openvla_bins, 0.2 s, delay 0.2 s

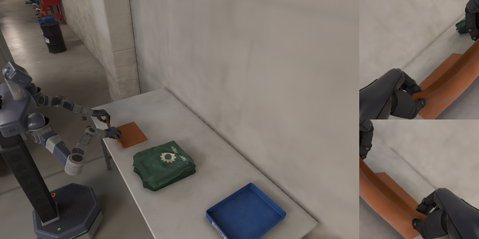R -453 128 1742, 28 59 76, 65 -70 30, 2, tips 16 39 123, 20 56 125, 4 56 124, -12 53 122, -28 55 109. L -564 19 1892, 37 68 63, -88 47 1, 0, tips 16 -41 123, 19 -56 126, 3 -52 124, -13 -48 122, -28 -50 109. Base. Camera 1231, -1 -81 -59

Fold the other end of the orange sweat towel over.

138 117 127 123 124 134 0 128 129 127 128 128 128 128 128 128 128 127 128 128 128 128 138 117 127 125 124 133 0 128 127 128 128 128 128 128 128 128 128 128 128 128 128 128 128 128 128
